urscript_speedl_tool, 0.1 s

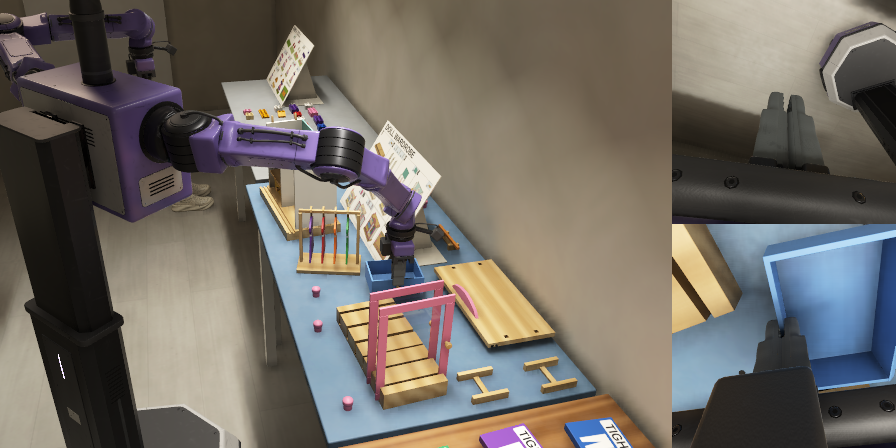R 158 899 1336, 0 100 -1, -13 1 99, 3. L -548 614 1854, 0 100 0, 40 0 -92, 4. Base. Camera 962, 0 49 87, 100 -1 0

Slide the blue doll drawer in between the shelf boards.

speedl(in_tool([0.000, 0.002, -0.228, 0.00, 0.00, 0.08]), a=5) # right
rq_move(255) # right
speedl(in_tool([0.000, 0.000, 0.000, 0.00, 0.00, 0.00]), a=5) # left
rq_move(235) # left
set_base([0.000, 0.000, 0.00])
